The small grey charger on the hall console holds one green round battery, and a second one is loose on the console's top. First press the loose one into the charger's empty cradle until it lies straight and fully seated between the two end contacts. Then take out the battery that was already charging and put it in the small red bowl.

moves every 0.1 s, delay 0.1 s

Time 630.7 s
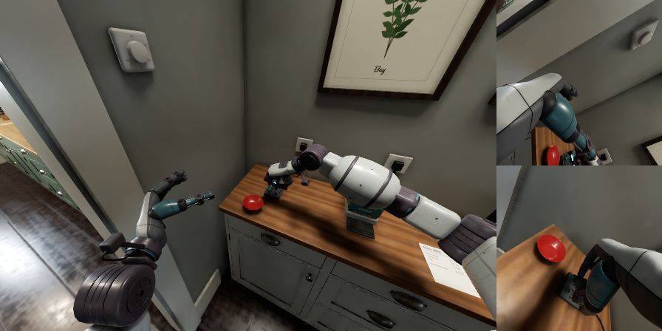C533 R538630410501598519410493544001t524541633i528569635m508556578e639592310 L464574346568492573573496432119t521513652i530370654m506370654e457665212

R505507518481506505500
R505516518481506505500
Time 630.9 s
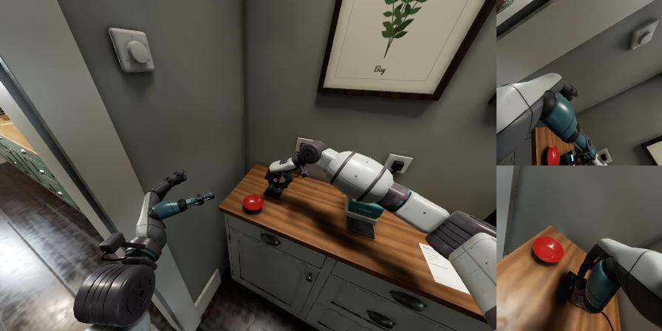C533 R539631413498600505412496548001t524541633i528569635m508556578e634593314 L464574346568492573573496432119t521513652i530370654m506370654e457665212

R505522516483505505500
R504521513487504504500
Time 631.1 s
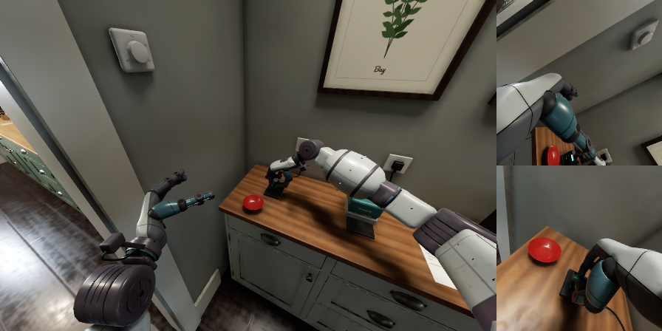C533 R540636416494600492414499551001t524541633i528569635m508556578e630595317 L464574345568492573573496432119t521513652i530370654m506370654e457665212

R503514509492502503500
R502507504496501501500
